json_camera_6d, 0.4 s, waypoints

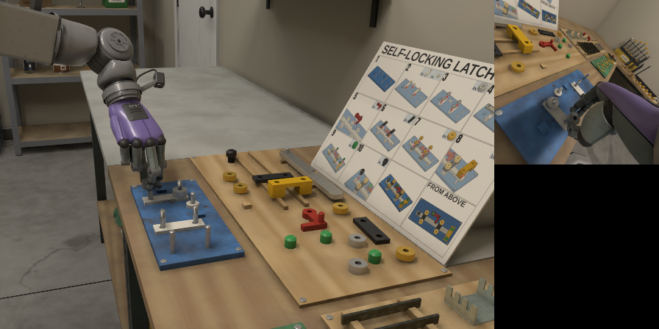R -168 24 856, -3 94 35, 58 30 -76, 18, tips 13 32 121, 23 64 123, 6 65 123, -8 29 64, -17 31 57. Base. Camera 376, 3 -94 -35
{"arm": {"position": [-0.168, 0.024, 0.856], "rotation": [0.817, -0.182, 0.547, 0.576, 0.300, -0.760], "gripper": 0.018, "thumb": [0.013, 0.032, 0.121], "index": [0.023, 0.064, 0.123], "middle": [0.006, 0.065, 0.123], "ring": [-0.008, 0.029, 0.064], "little": [-0.017, 0.031, 0.057]}, "base": [0.000, 0.000, 0.000]}

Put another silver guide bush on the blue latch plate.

{"arm": {"position": [-0.168, 0.046, 0.864], "rotation": [0.817, -0.182, 0.547, 0.576, 0.300, -0.761], "gripper": 0.003, "thumb": [0.016, 0.042, 0.118], "index": [0.023, 0.060, 0.122], "middle": [0.006, 0.059, 0.121], "ring": [-0.009, 0.029, 0.063], "little": [-0.016, 0.031, 0.058]}, "base": [0.000, 0.000, 0.000]}
